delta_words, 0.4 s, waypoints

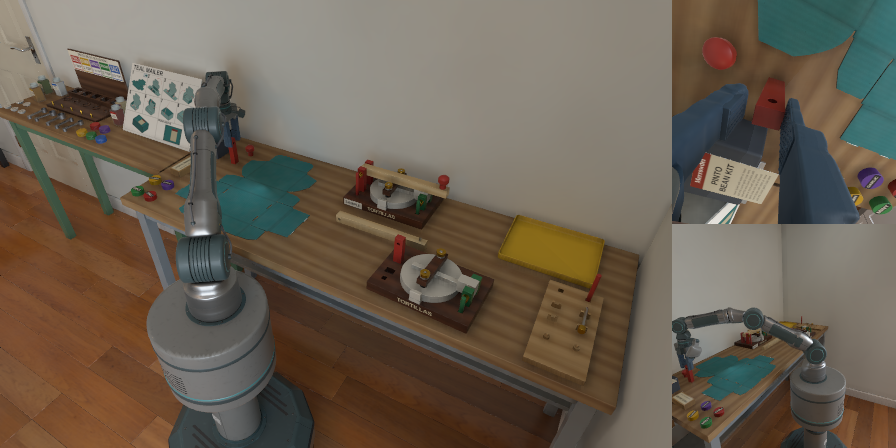R -440 891 1651, 0 100 0, -42 0 -91, 37. Base. Camera 987, -1 62 78, 100 2 0

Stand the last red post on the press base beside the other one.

R right 2 down 8 away 2 tipaway 0 B500500500
